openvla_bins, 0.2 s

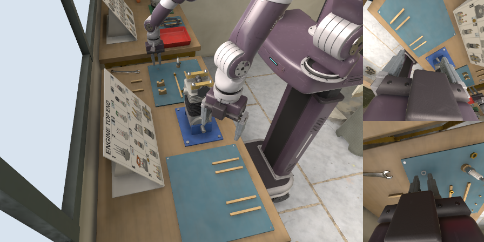R -140 -331 1285, 3 66 75, 98 -17 12, 22. L 115 17 655, 2 66 75, -83 -41 38, 94. Base. Camera 787, -2 -66 -75

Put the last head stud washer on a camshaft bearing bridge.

128 137 138 128 130 129 61 128 128 128 128 128 128 255 128 128 128
